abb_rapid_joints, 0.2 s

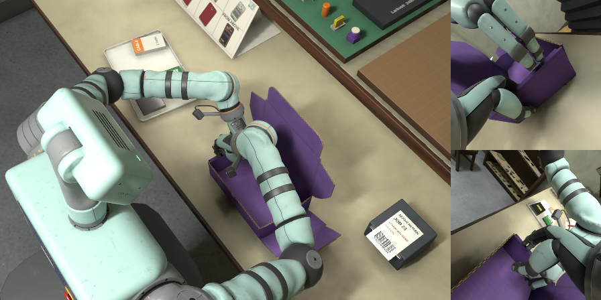R joints 63 16 -57 90 93 -83 5, 397 111 86, 1 -6 -100, -6 100 -6, 38, tips 12 16 105, 18 67 106, 3 66 107. L joints 42 44 -41 90 111 -79 -33, 461 136 23, 0 -5 -100, -1 100 -5, 8, tips 12 -29 104, 18 -50 105, 4 -51 105. Torso joints 295. Base. Camera -35 -470 1312, 31 42 -85, 81 -59 0
T_ROB_R: MoveAbsJ [63.3,15.7,-57.3,89.6,92.9,-82.6,5.0], vmax, fine, tool0;
T_ROB_R: g_MoveTo 38.0;
T_ROB_R: Set_thumb [12.3,16.0,104.6];
T_ROB_R: Set_index [18.3,67.5,105.5];
T_ROB_R: Set_middle [3.4,65.6,107.1];
T_ROB_L: MoveAbsJ [41.8,43.6,-41.4,89.7,110.8,-78.8,-33.0], vmax, fine, tool0;
T_ROB_L: g_MoveTo 8.3;
T_ROB_L: Set_thumb [12.4,-29.3,104.1];
T_ROB_L: Set_index [18.1,-49.7,105.2];
T_ROB_L: Set_middle [3.7,-50.7,105.0];
Set_torso [294.8];
Set_base [0.0,0.0,0.0];

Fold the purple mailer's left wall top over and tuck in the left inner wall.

T_ROB_R: MoveAbsJ [64.7,17.8,-56.7,92.7,94.6,-84.0,8.5], vmax, fine, tool0;
T_ROB_R: g_MoveTo 75.0;
T_ROB_R: Set_thumb [12.3,-2.0,104.6];
T_ROB_R: Set_index [18.3,90.5,102.5];
T_ROB_R: Set_middle [4.4,90.6,105.1];
T_ROB_L: MoveAbsJ [41.9,44.0,-41.4,90.3,110.9,-78.8,-32.5], vmax, fine, tool0;
T_ROB_L: g_MoveTo 12.0;
T_ROB_L: Set_thumb [12.4,-27.3,104.1];
T_ROB_L: Set_index [18.1,-52.7,105.2];
T_ROB_L: Set_middle [3.7,-53.7,105.0];
Set_base [0.1,0.1,0.0];
